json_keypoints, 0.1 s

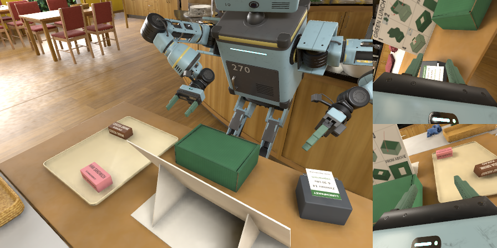R 511 -126 924, 93 0 -36, -1 -100 -2, 90. L 453 366 931, 79 -31 -52, -59 -19 -79, 56. Base. Camera 1167 446 1419, -65 -53 -54, -61 79 -3
{"right": {"points": [398.7, -125.6, 966.5, 511.5, -71.2, 924.9, 510.2, -180.9, 922.8]}, "left": {"points": [358.1, 403.8, 993.9, 430.8, 359.2, 901.3, 475.7, 373.3, 961.1]}, "base": [0.0, 0.0, 0.000]}

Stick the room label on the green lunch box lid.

{"right": {"points": [398.6, -125.2, 966.6, 511.4, -71.0, 924.9, 510.1, -180.7, 923.0]}, "left": {"points": [334.2, 443.7, 974.9, 411.2, 402.1, 884.5, 453.9, 418.3, 945.4]}, "base": [0.0, 0.1, 0.000]}
